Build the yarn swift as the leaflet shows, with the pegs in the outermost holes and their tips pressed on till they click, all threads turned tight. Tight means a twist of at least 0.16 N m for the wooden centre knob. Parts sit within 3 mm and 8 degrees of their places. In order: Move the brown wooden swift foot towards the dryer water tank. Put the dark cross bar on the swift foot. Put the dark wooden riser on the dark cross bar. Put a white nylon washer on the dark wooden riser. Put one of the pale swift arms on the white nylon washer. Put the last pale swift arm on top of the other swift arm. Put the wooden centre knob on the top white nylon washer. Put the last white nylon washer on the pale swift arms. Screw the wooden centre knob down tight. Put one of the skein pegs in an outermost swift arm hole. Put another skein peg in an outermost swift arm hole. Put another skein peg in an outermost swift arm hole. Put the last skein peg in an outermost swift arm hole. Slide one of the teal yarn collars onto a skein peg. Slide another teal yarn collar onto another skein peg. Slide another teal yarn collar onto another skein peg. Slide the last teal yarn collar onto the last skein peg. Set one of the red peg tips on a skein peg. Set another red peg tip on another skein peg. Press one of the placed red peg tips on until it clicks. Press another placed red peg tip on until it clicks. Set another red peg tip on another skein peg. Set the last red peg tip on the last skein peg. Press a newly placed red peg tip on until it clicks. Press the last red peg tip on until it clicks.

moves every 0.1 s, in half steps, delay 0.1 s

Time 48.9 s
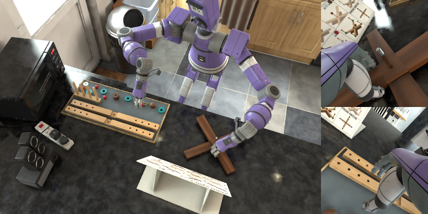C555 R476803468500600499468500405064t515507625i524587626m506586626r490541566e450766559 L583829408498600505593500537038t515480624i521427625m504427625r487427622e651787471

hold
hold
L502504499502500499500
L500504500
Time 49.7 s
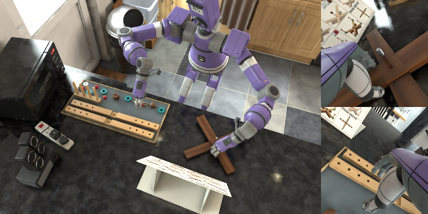C555 R476803468500600499468499405064t515507625i524587626m506586626r490541566e450765559 L582830408499600505593499537038t515480624i521427625m504427625r487427622e650788470

L506504501
hold
L503508500
L503512500
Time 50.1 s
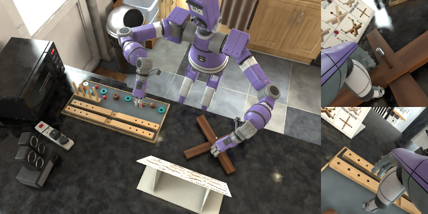C555 R476803468500600499467500405064t515507625i524587626m506586626r490541566e450766559 L583830408498600505593500537038t515480624i521427625m504427625r488427622e650787471

L502516499
L502500499500500500500
L503500500
hold
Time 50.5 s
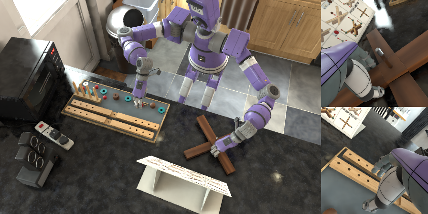C555 R476803469500600499468499405064t515507625i524587626m506586626r490541566e450766559 L583829408498600504593500537038t515480624i521427625m504427625r488427622e650788471

hold
hold
hold
L506502501502500499500
L503502500502502499500
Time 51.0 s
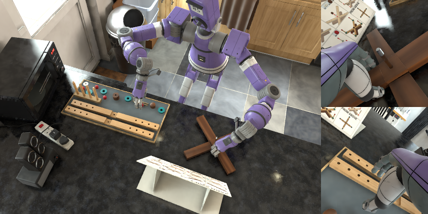C555 R476803468500600499468499405064t515507625i524587626m506586626r490541566e450765559 L583829408498600504593500537038t515480624i521427625m504427625r488427622e651788471

L502500499
hold
L500500500
hold
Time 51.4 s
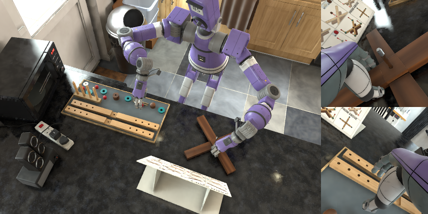C555 R476803468500600499468499405064t515507625i524587626m506586626r490541566e450766559 L583829408499600505593499537038t515480624i521427625m504427625r488427622e650788471

hold
hold
hold
hold
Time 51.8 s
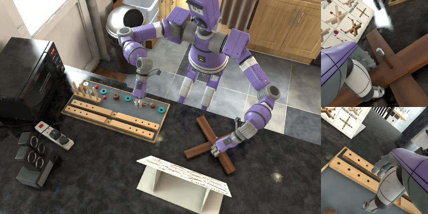C555 R476803468500600499468499405064t515507625i524587626m506586626r490541566e450766559 L583829408499600505593499537038t515480624i521427625m504427625r488427622e650788471

L500500500
hold
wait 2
L500500500
L500506500
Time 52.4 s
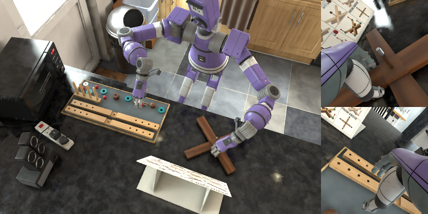C555 R476803468500600499468499405064t515507625i524587626m506586626r490541566e450765559 L583830408499600505593499536038t515480624i521427625m504427625r488427622e650788471

L500510500
L499510498
L499506498
hold
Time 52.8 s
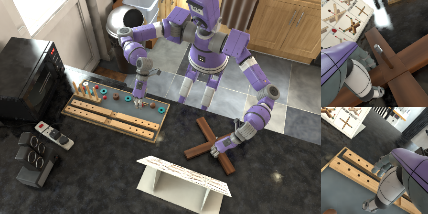C555 R476803468500600499468499405064t515507625i524587626m506586626r490541566e450765559 L583832408499600505593499536038t515480624i521427625m504427625r488427622e650788471

hold
R471518501t500504500i500497500m500495500 Lt500479495i500512498m500506499r500504499
R444536504500498500500 Lt499500500i500501500m500501500r500501500
R432542505t500504500i500496500m500495500 Lt500501500i500499500m500499500r500499500
R439538504t500504500i500496500m500496500 Lt500501500i500498500m500498500r500498500
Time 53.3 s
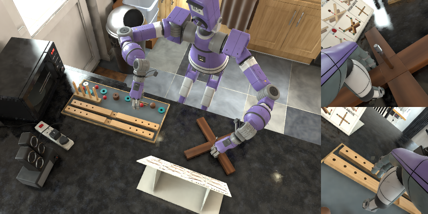C555 R470807469500600499468500405059t515510625i524585626m506583626r490541566e449767562 L583832408499600505593500536040t515482624i521426626m504426625r488427622e650788471

R462524503t500504500i500496500 Lt500501500i500498500m500497500r500497500
Rt501500500i499500500m500499500 Lt500501500i500497500m500497500r500497500
R498500501t501508499i499496499m500495499r500500499 Lt500508500i500492500m500492500r500492500
Rt500501500i500498500m500499500r500499500 Lt500508500i500491500m500491500r500491499
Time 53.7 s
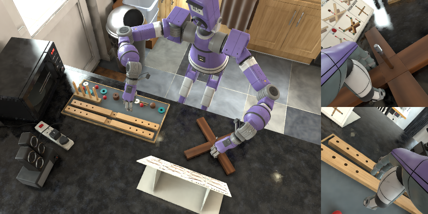C555 R462812469501600499468500405051t515514625i524581626m506579626r490541566e449769565 L583832407499600505593499536045t515484624i521424626m504423625r488424622e650788471

Rt500506499i500496499m500497499 Lt500506500i500494500m500494500
Rt499498500i501500500m500502500r500500501 L500498500
L500490500r500499500
Ri500501500 L501478502
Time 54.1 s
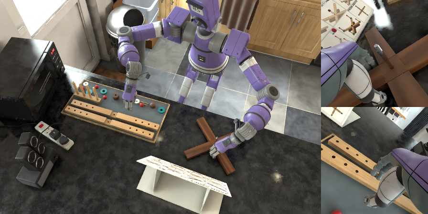C555 R462812469500600499468499405044t515518624i524578625m506577625r490540566e449769566 L583832408499600505593499536060t515491624i521416626m504416625r488415621e650788471

L501454502t500499500
Rt500499500 L500430500
L499410498
L495402504
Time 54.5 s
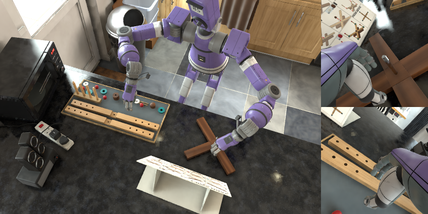C555 R462812469500600499468499405048t515515624i524579625m506578625r490540566e449769566 L583822408499600505593499536060t515491624i521416626m504416625r488415621e650785470

L481412514500496500500
L463434527499490498500
L442468539499482498500
L426496551500478500500e489502495
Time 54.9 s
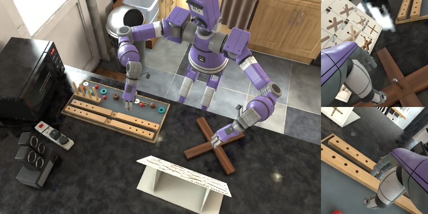C555 R462812469500600499468499405048t515515624i524579625m506578625r490540566e449769566 L579804411499600504592499540060t515491624i521416626m504416625r488415621e649780467

L421526555500478500500e486512495
L427546550500480500500
L436562544500482500500
L445564540498484501500
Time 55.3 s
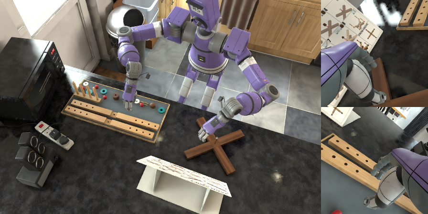C555 R462813469500600500468500405048t515515624i524579625m506578625r490540566e449770566 L562808422499600504584499554060t515491624i521416626m504416625r488415621e645783466

L458552530498488501500
L472534520500492500500
L487518509
hold
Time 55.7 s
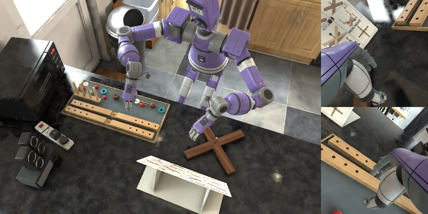C555 R462812469500600499468499405048t515515624i524579625m506578625r490540566e449770566 L553819428499600503578499562060t515491624i521416626m504416625r488415621e641789466

hold
B500499499
B501495489
B503488471
R496502501 B504481455
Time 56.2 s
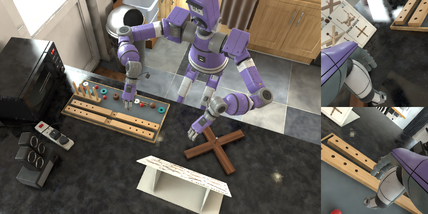C555 R460812471500600499467499406048t515515624i524579625m506578625r490540566e448770567 L550820429499600503579499561060t515491624i521416626m504416625r488415621e639789465

B504477448
B504478451
B503483462
B502492480
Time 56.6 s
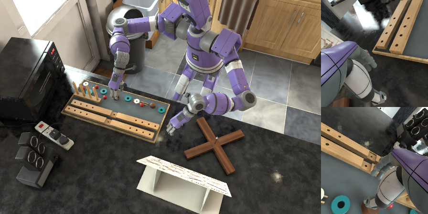C555 R438813492500600499454499411048t515515624i524579625m506578625r490540566e440770589 L520820438500600503587499549060t515491624i521416626m504416625r488415621e614790460

hold
hold
L502500499
hold
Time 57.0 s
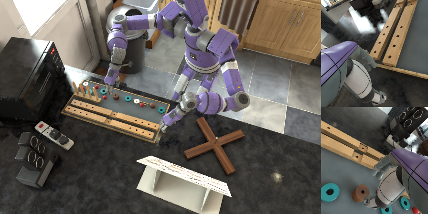C555 R434812497500600499451499413048t515515624i524579625m506578625r490540566e439770594 L515820440499600503589499546060t515491624i521416626m504416625r488415621e608789459

hold
hold
hold
R500518500
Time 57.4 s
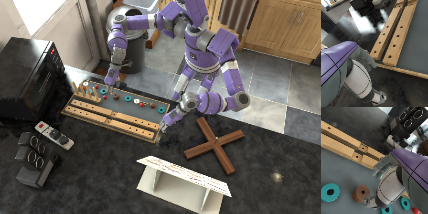C555 R434812497500600499451499413048t515515624i524579625m506578625r490540566e439770594 L514820440499600503589499546060t515491624i521416626m504416625r488415621e608789459

R500534500501500502500
R500526500
hold
R500502500
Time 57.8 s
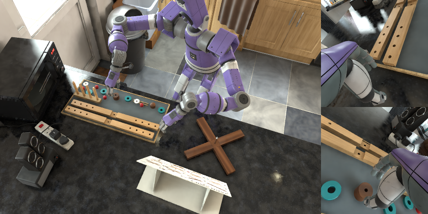C555 R433817497500600500451500413048t515515624i524579625m506578625r490540566e439772594 L514820440499600503589499546060t515491624i521416626m504416625r488415621e608790459

hold
R500502500
R500516500
R500528500502498499500
R500530500
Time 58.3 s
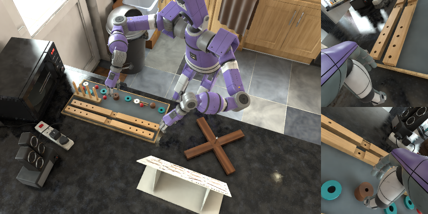C555 R433819497500600500451500413048t515515624i524579625m506578625r490540566e440772594 L514820440499600503589499546060t515491624i521416626m504416625r488415621e608789459

R500526500
R500522500
R500518500
R500512500
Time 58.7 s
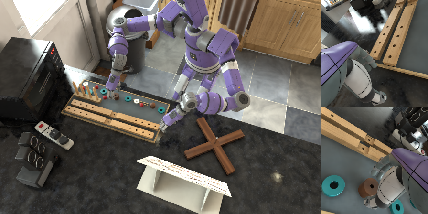C555 R433824497500600501451501413048t515515624i524579625m506578625r490540566e440775594 L514820440499600503589499546060t515491624i521416626m504416625r488415621e608789459

hold
hold
Rt500503500i500498500m500498500
Rt500505500i500495500m500495500
hold
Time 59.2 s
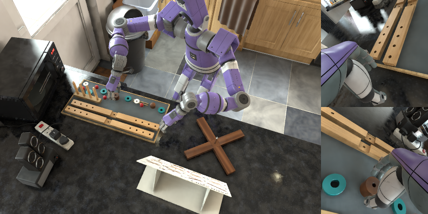C555 R434826497500600500451500413047t515516624i524578625m506578625r490540566e440775594 L514820440499600503589499546060t515491624i521416626m504416625r488415621e608789459

Rt500504500i500496500m500495500
Rt500504500i500496500m500496500
Ri500496500m500496500
Rt500504500i500496500m500495500
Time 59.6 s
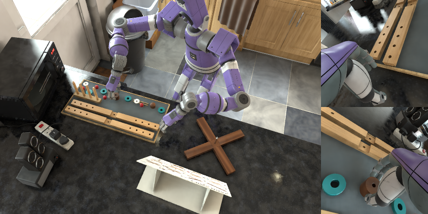C555 R434826497500600500451500413036t515521624i524572625m506572625r490540566e440775594 L514820440499600503589499546060t515491624i521416626m504416625r488415621e608789459

Rt500501500i500501500m501500500
Rt500505499i500499500m500499499r500500499
Rt501510498i499497499m500497498r500500497
hold
Ri499496499m500495499r500500497
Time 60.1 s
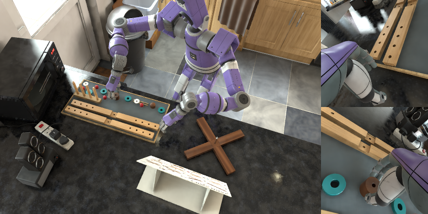C555 R434826497500600500451500413035t515522624i524572625m506571625r490541566e440775594 L514820440499600503589499546060t515491624i521416626m504416625r488415621e608789459

Ri500495499m500495499r500500497
Rt500509498
Rm500495499r500500497
hold
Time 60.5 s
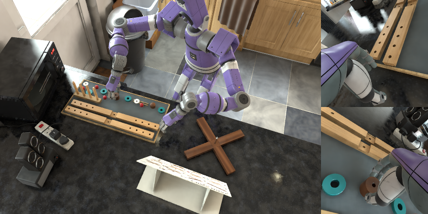C555 R434826497500600500451500413033t515523624i524571625m506571625r490541561e440775594 L514820440499600503589499546060t515491624i521416626m504416625r488415621e608789459

Rr500501497 Lt500502500i500497500m500499500r500501500
Lt500509501i501490501m501493501r500516495
Lt500516500i502484500m501485501r501538478
Rr500501498 Lt500518499i502485499m502481500r502540459
